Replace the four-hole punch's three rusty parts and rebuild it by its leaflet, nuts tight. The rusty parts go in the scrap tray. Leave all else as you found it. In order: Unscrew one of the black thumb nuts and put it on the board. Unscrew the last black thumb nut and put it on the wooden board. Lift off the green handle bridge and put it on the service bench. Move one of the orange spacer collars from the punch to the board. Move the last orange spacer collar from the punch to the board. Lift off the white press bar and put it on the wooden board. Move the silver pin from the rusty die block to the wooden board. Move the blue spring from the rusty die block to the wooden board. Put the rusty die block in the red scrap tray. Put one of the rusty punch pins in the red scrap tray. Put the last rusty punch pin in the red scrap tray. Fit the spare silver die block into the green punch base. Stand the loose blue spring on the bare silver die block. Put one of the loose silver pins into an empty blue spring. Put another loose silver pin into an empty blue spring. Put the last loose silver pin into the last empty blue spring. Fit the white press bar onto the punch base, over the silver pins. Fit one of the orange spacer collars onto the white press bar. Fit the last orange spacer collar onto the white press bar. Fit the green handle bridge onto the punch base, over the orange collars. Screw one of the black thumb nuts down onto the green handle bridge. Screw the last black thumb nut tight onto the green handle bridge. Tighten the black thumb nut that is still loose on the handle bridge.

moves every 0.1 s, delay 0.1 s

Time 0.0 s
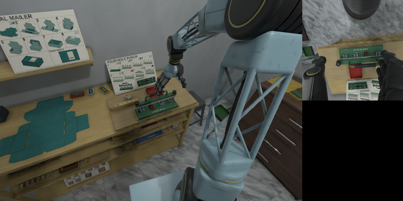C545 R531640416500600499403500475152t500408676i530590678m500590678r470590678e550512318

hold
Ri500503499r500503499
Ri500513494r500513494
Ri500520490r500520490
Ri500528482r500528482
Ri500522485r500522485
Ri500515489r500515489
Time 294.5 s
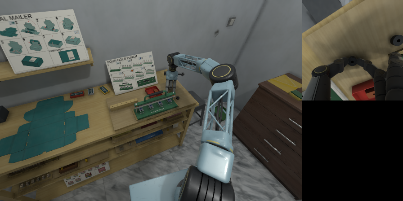C545 R543696487500600500487500401022t500476675i530611669m500521678r470612667e587599384

R500466499i500498501r500495503e500483495
R500455500i500497502r500497502e499480494
R500449500i500496502r500494503e497478494
R499448500i500496503r500495503e495477494
R498449498e494476493
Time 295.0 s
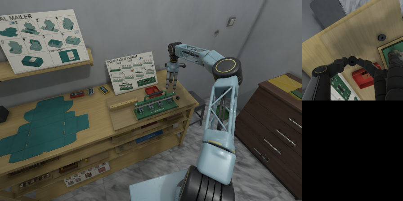C545 R543672487500600500487500401022t500476675i530606672m500521678r470603673e586588381

R494452493500499499500i500497502r500496502e496476492
R483463482500498499500i500502499r500497501
R473477471500497500500
R467489465499493500500i500503498r500497501
R464494463499490500500r500496502e504483489
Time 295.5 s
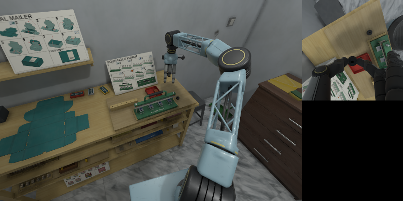C545 R532655476501600501493501400022t500476675i530607671m500521678r470599674e586574375

R463496462499489500500e504486490
R464496462499488501500e503486490
R464496462499488501500i500499501r500498500e500487492
R463497462499488500500e498488493
R463497463499488500500e497489494
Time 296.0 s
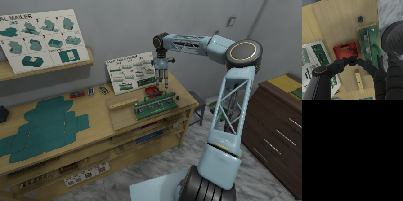C545 R512653455501600501515501401022t500476675i530606671m500521678r470594676e587565369

R464496462499488501500i500501499e496490496
R464496462499489501500e495491496
R464496462499489501500e493491497
R463497463499488500500i500498501e491492499
R464496463499488500500e489493500
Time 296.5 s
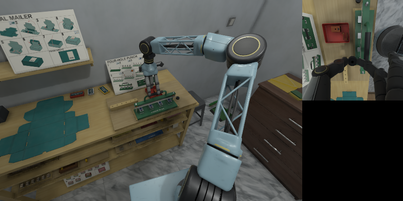C545 R492651435500600501537501407022t500476675i530607671m500521678r470594676e583560367

R464496462499488500500i500496502e488494500
R464497462499488501500e488495501
R465502463499489501500i500497502e486497503
R468509466500489500500i500496502e486501506
R478524477500490500500
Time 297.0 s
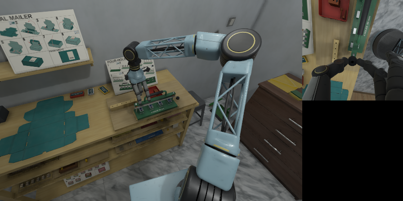C545 R473652415501600501556500417022t500476675i530602674m500521678r470594676e575557368

R489537490499493500500i500499500
R497535497499497501500i500498500
R500524499500499501500
R501511499i500496501
hold
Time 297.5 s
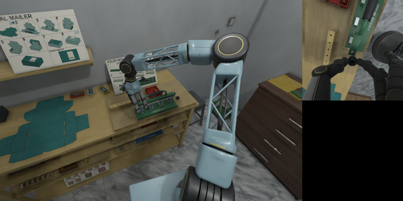C545 R470666412500600500562500421022t500476675i530597675m500521678r470594676e573562373

hold
hold
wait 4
R501500501
R503501502
R504502503
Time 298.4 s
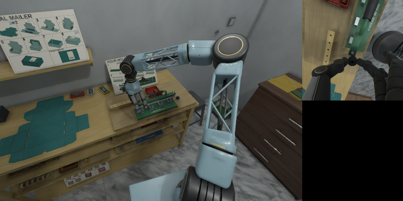C545 R471666413500600500562500421022t500476675i530595676m500521678r470594676e574563373

R504502504
R504501504e504504502
R505501503
R505501503
R503501502
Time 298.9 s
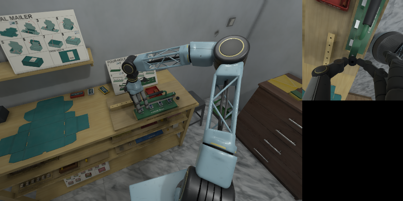C545 R473668414500600500562500421022t500476675i530595676m500521678r470594676e576564373

R501502501
R500503500
R499504500
R500505500
R500506500
